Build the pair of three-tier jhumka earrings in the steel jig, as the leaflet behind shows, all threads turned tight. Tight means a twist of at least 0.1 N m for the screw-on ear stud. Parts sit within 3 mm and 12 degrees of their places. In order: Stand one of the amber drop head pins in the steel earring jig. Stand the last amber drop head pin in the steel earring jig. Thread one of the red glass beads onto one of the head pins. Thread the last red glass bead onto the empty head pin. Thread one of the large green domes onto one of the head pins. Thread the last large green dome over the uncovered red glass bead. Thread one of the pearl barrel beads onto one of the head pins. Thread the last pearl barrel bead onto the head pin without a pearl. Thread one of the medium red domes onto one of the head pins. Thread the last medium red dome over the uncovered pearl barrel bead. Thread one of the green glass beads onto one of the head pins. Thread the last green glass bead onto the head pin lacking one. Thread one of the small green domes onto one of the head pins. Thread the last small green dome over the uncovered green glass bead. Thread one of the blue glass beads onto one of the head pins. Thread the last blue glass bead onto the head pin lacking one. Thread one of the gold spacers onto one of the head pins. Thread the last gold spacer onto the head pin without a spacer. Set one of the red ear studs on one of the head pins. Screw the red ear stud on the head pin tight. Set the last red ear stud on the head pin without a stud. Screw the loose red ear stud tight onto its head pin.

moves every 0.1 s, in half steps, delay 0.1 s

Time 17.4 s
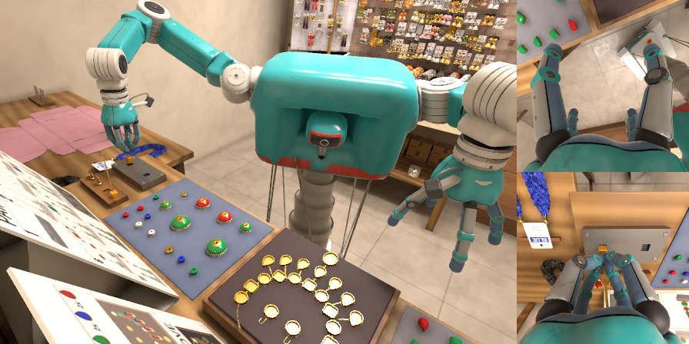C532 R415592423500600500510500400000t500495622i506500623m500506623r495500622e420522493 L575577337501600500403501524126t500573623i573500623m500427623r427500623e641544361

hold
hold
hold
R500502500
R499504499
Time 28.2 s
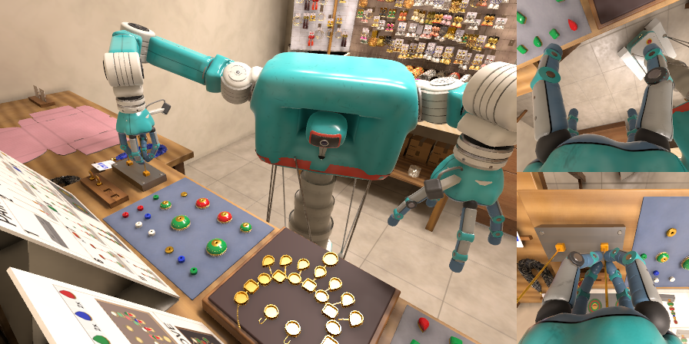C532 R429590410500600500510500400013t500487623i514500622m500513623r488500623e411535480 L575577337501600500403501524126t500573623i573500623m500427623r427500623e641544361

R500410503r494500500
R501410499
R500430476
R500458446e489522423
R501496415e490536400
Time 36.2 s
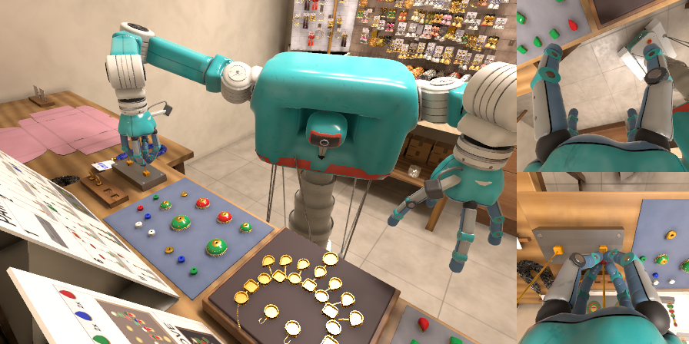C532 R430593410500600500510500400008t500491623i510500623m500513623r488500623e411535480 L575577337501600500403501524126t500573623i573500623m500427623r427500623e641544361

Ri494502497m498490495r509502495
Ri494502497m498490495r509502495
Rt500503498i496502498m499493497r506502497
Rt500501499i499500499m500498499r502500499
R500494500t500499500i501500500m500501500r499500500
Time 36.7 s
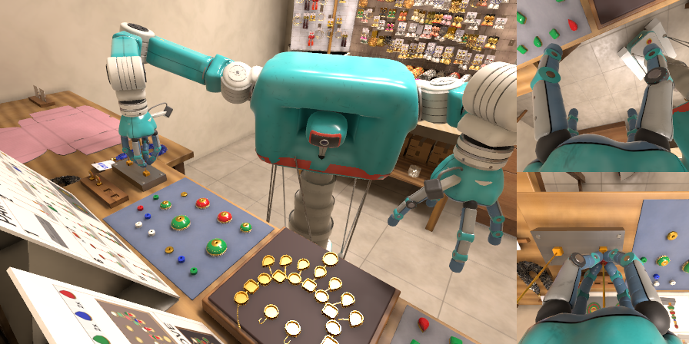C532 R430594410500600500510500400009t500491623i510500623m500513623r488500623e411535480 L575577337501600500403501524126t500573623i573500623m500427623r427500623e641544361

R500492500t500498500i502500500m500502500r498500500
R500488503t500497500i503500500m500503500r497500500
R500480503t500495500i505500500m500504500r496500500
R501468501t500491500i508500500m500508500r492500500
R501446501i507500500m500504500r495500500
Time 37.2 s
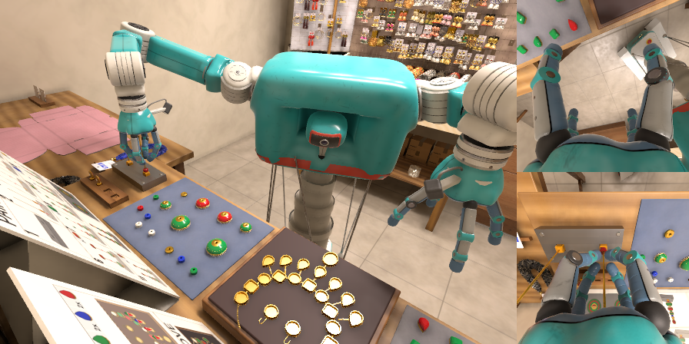C532 R430590410500600500510500400017t500487623i514500623m500517623r484500623e411535480 L575577337501600500403501524126t500573623i573500623m500427623r427500623e641544361

R499426501
R500416503r499500500
R503418497
R506438473
R511466446e488526420
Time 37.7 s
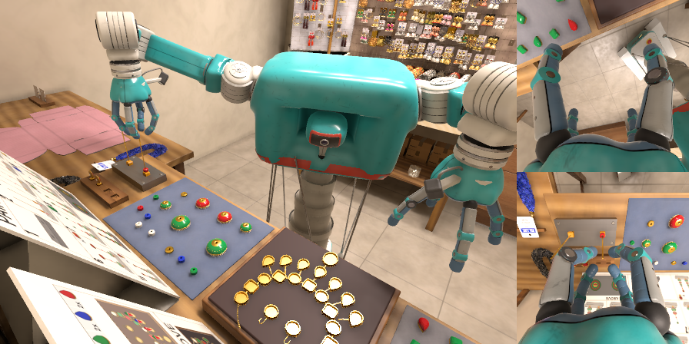C532 R431571409500600500510500400027t500480623i520500623m500520623r480500623e411534478 L575577337501600500403501524126t500573623i573500623m500427623r427500623e641544361

R516504415e491538399
R520534403
R519566413
R516586431
R511596448
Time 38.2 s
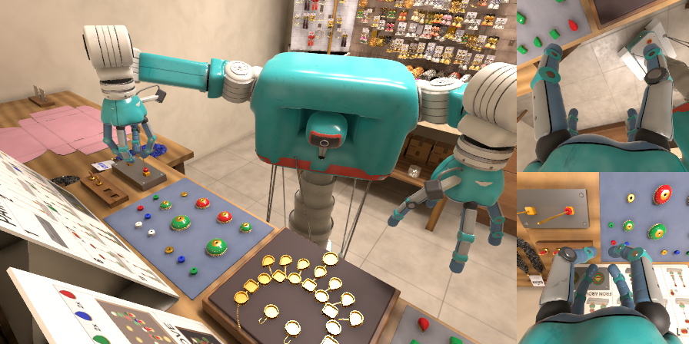C532 R435580387500600501510501400027t500480623i520500623m500520623r480500623e410544453 L575577337501600500403501524126t500573623i573500623m500427623r427500623e641544361

R508592461
R506570478
R503542494
R501520501
R499508501
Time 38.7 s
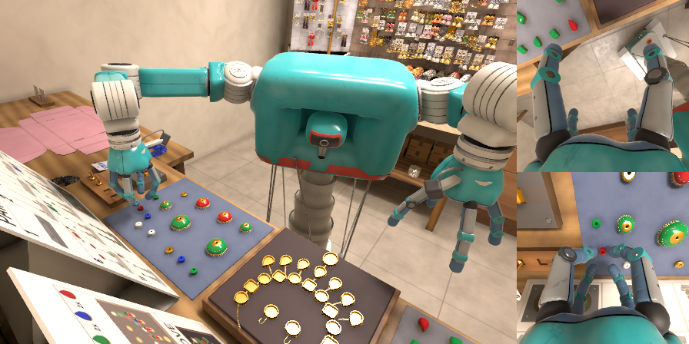C532 R437599380500600500510500400027t500480623i520500623m500520623r480500623e411554446 L575577337501600500403501524126t500573623i573500623m500427623r427500623e641544361

R500502500
hold
hold
R500500503t500502500i499500500m500499500r501500500
R500512503t500506500i495500500m500495500r505500500
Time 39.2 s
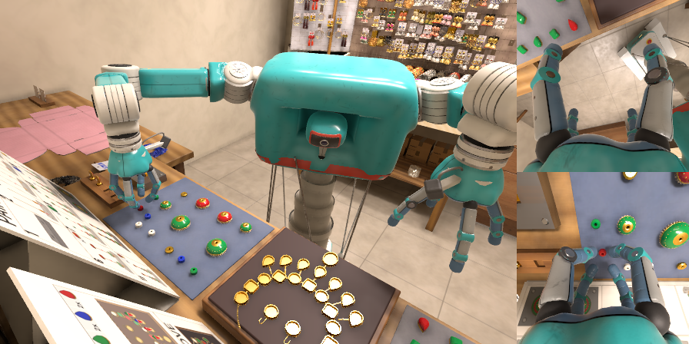C532 R437600379500600500510500400027t500480623i520500623m500520623r480500623e410555447 L575577337501600500403501524126t500573623i573500623m500427623r427500623e641544361

R501522501
R501524501t500506500i495500500m500494500r505500500
R501518501t500506500i495500500m500494500r505500500
R500508503t500506500i495500500m500494500r505500500
R500502500t500506500i495500500m500494500r505500500
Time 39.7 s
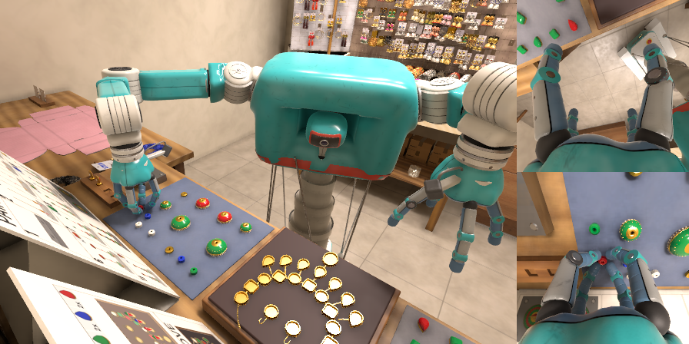C532 R437605379500600500510500400012t500489624i514500623m500514624r486500623e410557447 L575577337501600500403501524126t500573623i573500623m500427623r427500623e641544361

R500502500t500501500i494500500m500499500r506500500
Rt500500499i494500500m500499499r501500499
Rt500505497i496500498m500494497r505500497
Rt500509496i492500495m500488495r509500495
Rm500488494r511500494
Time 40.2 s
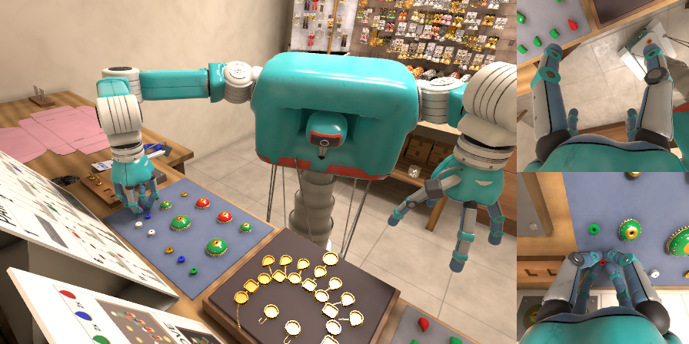C532 R437605379500600500510500400009t500490624i510500624m500513624r487500624e410557447 L575577337501600500403501524126t500573623i573500623m500427623r427500623e641544361

Ri492500495m500489495r511500495
hold
R500498503
R500492503r510500495
R500478503
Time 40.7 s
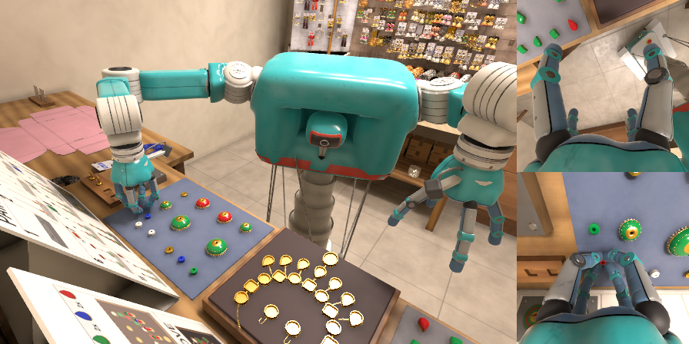C532 R437605379500600500510500400008t500491624i510500623m500512624r488500624e410557447 L575577337501600500403501524126t500573623i573500623m500427623r427500623e641544361

R497460506
R492432515
R486408528
R482392538
R479390548
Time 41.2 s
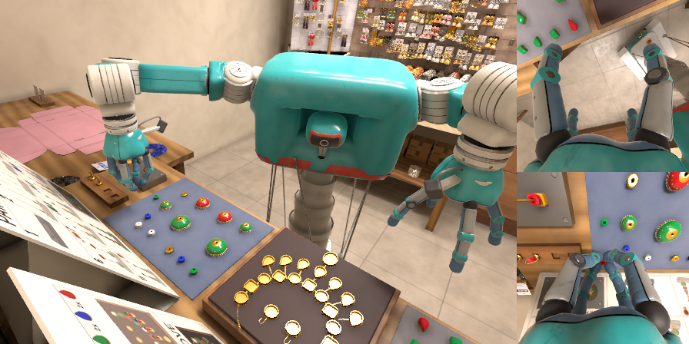C532 R434589383500600500510500400008t500491624i510500623m500512624r488500623e410551449 L575577337501600500403501524126t500573623i573500623m500427623r427500623e641544361

R470404564
R461422580
R453448595
R451472603
R451484603
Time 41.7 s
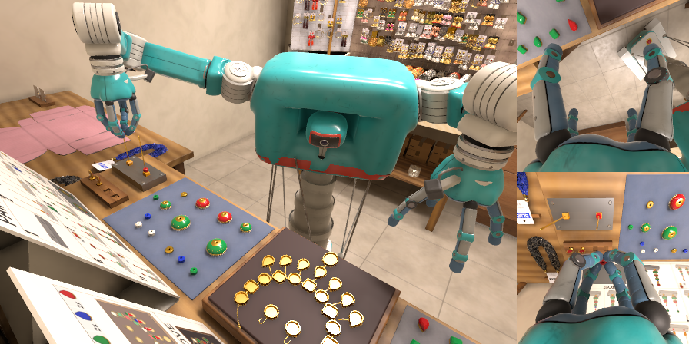C532 R424569403500600500510500400008t500491624i510500623m500512624r488500623e409539468 L575577337501600500403501524126t500573623i573500623m500427623r427500623e641544361

R453488595
R466494569
R478500542
R490504520
R497504506
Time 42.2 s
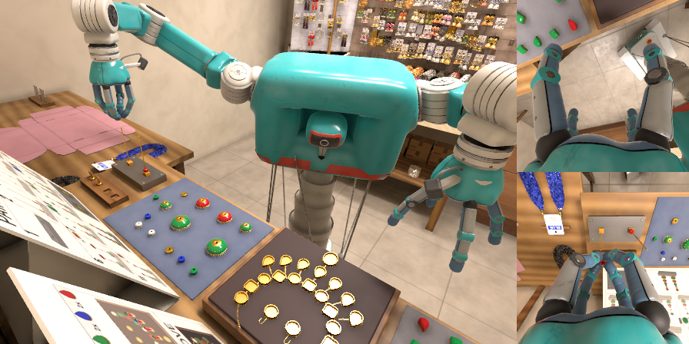C532 R415567422500600500510500400008t500491624i510500623m500512624r488500623e419525494 L575577337501600500403501524126t500573623i573500623m500427623r427500623e641544361

R501502501
R500500500
hold
R500498503
Ri493501496m499489494r510501495
Ri493501496m499489494r510501495
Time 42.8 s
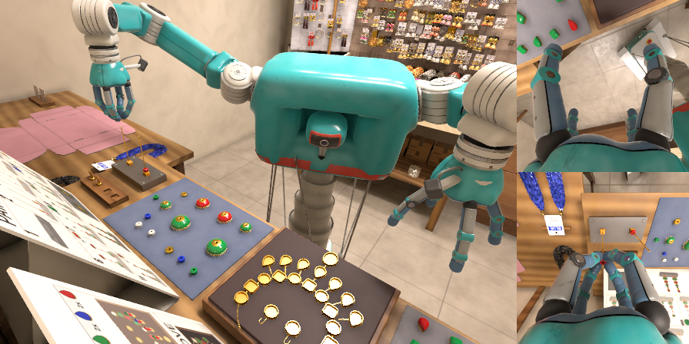C532 R415568422500600500510500400008t500491624i510500623m500512624r488500623e419524494 L575577337501600500403501524126t500573623i573500623m500427623r427500623e641544361

R500498500i493501496m499489494r510501495
R500502500i493501496m499489495r510501495e496506502
R499506501
R500508503
R500510503
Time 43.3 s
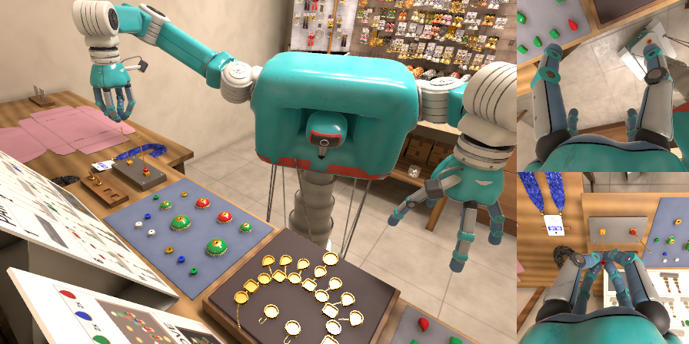C532 R415569422500600500510500400008t500491624i510500623m500512624r489500623e419525494 L575577337501600500403501524126t500573623i573500623m500427623r427500623e641544361

R501508501
R501506501
R501506501i493501497m499489495r510501495
R499506501i493501497m499489495r510501495
R499506501i493501497m499489495r510501495
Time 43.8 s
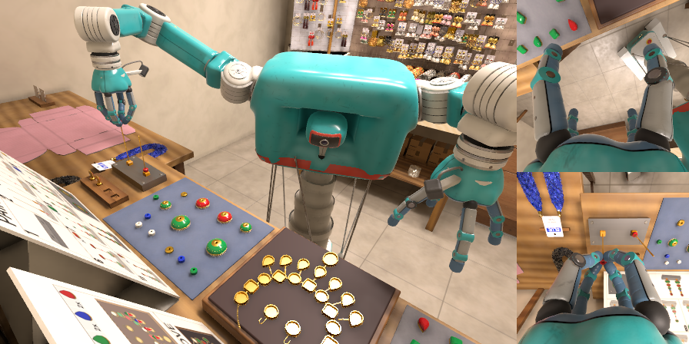C532 R415572422500600500510500400008t500491624i510500623m500512624r489500623e419524495 L575577337501600500403501524126t500573623i573500623m500427623r427500623e641544361

R501506501i492501496m499489494r510501495
R501506501i492501496m499489494r510501495
Ri492501496m499489494r510501495
Ri493501496m499489495r510501495
Ri493501496m499489495r510501495
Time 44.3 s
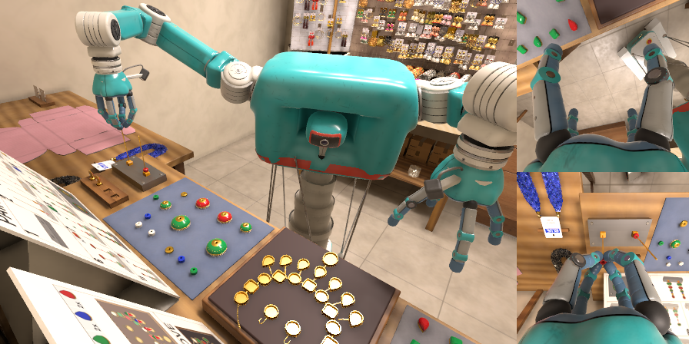C532 R415574422500600500510500400007t500491624i510500623m500512624r489500623e419524495 L575577337501600500403501524126t500573623i573500623m500427623r427500623e641544361

Ri493501496m499489495r510501495
R500502500m499489494r510501495
R500518500i493501497m499489494r510501495
R501540501i493501497m499489494r510501495
R500566503i493501497m499489495r510501495
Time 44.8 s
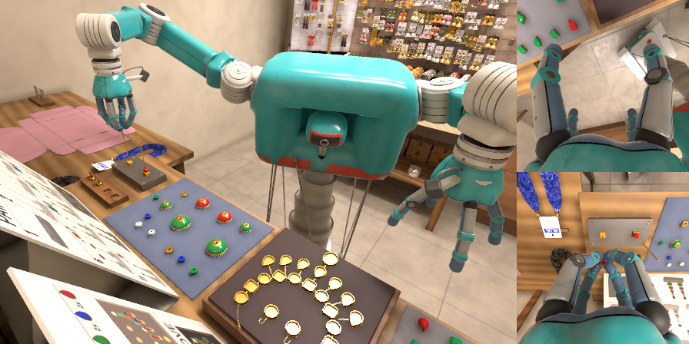C532 R415576422500600500510500400007t500491624i510500623m500512624r489500623e419524495 L575577337501600500403501524126t500573623i573500623m500427623r427500623e641544361

R500578503m499489495
R501566501i493501496m499489495r510501495
R501542501m499489494
R501518501m499489494r509501495
Rm499489494r509501495
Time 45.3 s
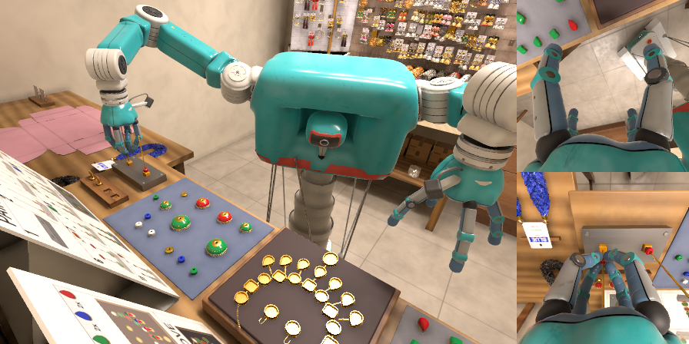C532 R415593422500600500510500400008t500491624i510500623m500512624r489500623e418525494 L575577337501600500403501524126t500573623i573500623m500427623r427500623e641544361

Ri493501497m499489495
Ri493501497m499489495
Rt500507496i496501498m499490495r505501498
Rt500494502i504501502m499502501r493501502
R499498501t500476506i544500506m499527506r463500506
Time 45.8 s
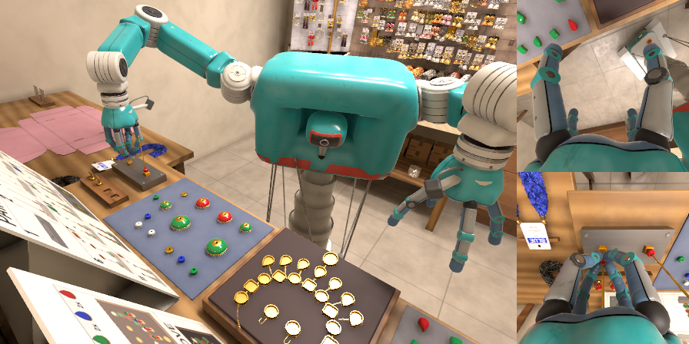C532 R415594422500600500510500400008t500491624i510500623m500512624r489500623e418525494 L575577337501600500403501524126t500573623i573500623m500427623r427500623e641544361

Rt500450503i572500495m500546503r433500496
Rt500447498i576500484m500550499r429500487
Rt500462495m500538496r445500480
Rt500479494i524500486m500525494r471500484
Ri510500493r486500490
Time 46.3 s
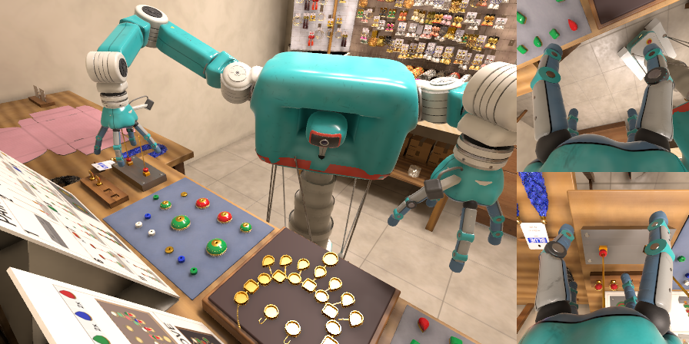C532 R415594422500600500510500400110t500436626i585500617m500560627r418500619e418525494 L575577337501600500403501524126t500573623i573500623m500427623r427500623e641544361

Rt500495498i505500496
R501494501t500505500m500497499
R501482501t500513500m500489500
R501464501m500489500
R499440501t500510499i501500499m500490499
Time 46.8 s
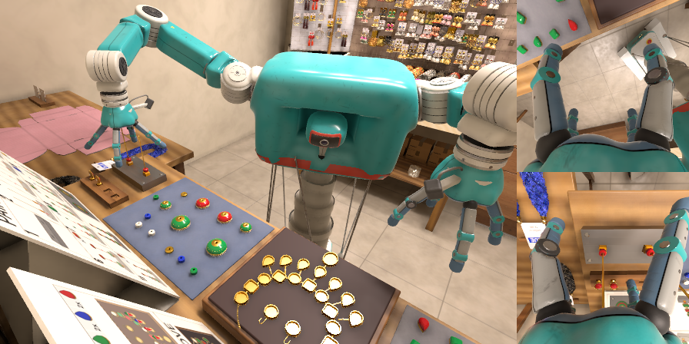C532 R415592422500600500510500400120t500433624i595500609m500567624r404500608e418525494 L575577337501600500403501524126t500573623i573500623m500427623r427500623e641544361

R499420501t500506499m500490499
R501410501t500505500m500490500
R508416494500498500500t500505500m500488500
R527438473500494500500t500506500m500488499
R549462445500488500500t500507500m500489497
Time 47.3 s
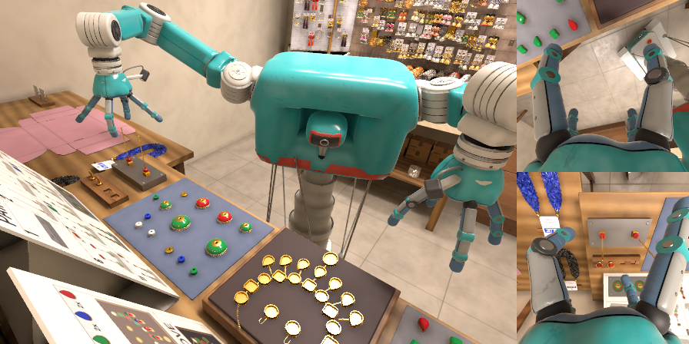C532 R415573422500600500510500401092t500445623i596500609m500551623r404500608e419524494 L575577337501600500403501524126t500573623i573500623m500427623r427500623e641544361

R569486420500480500500t500508500m500488492
R581500403500476500500t500508500m500487489e460568362
R588506399500476500500t500508498m500495495
R589512400500476500500t500508495m500496495e502538357
R585530404500474500500t500510492e517518379
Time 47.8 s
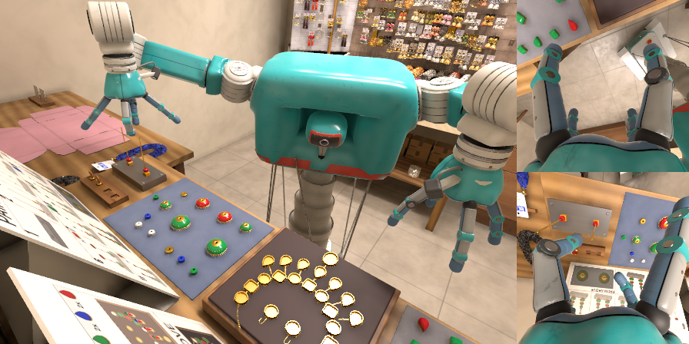C532 R434569400500600500528500404062t500457623i596500608m500533614r404500608e409539464 L575577337501600500403501524126t500573623i573500623m500427623r427500623e641544361

R581548409497474500500t500510490m500499499e526514392
R572570419499474499500t500507497i498500501m500495498r501500501e527530406
R562586427499476499500t500499500i499500500m500499499r501500500
R556594435499478499500t500500499i501500500
R547590448497480500500t500501497r499500499
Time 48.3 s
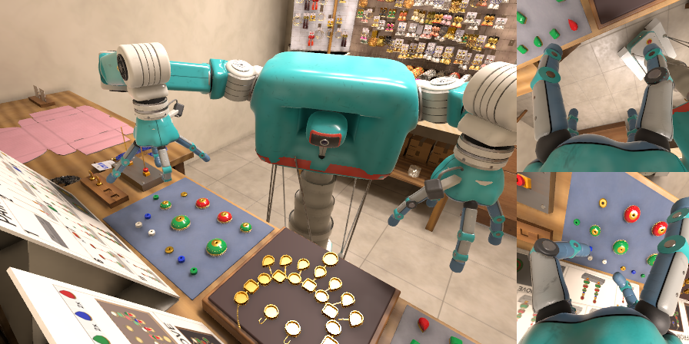C532 R454585376500600500550500413047t500468615i595500610m500529611r404500609e416547435 L575577337501600500403501524126t500573623i573500623m500427623r427500623e641543361

R529568470497488500500t500501500i500500501m500497499r499500499
R513544488t500499500i501500500m500501500r497500497
R504524498500498500500t500500499r497500497
R501510501
Rr498500498
